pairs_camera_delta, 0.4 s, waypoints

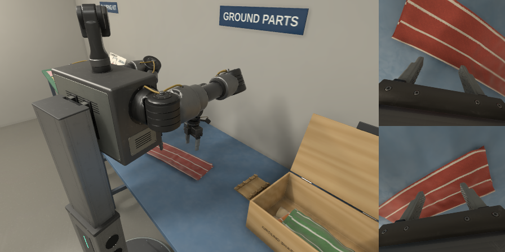R 15 102 1253, -4 90 44, 57 38 -73, 76. L -191 112 1260, 12 77 63, 93 13 -34, 76. Base. Camera 803, -1 -87 -49

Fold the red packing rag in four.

R: position x=-53 y=-7 z=+68 rotation rx=-1.5 ry=-15.8 rz=-6.2 grip=+3 | L: position x=+60 y=+43 z=-38 rotation rx=+4.4 ry=+14.4 rz=+8.7 grip=+3 | base forward=+0 left=+0 turn_left=+0.0
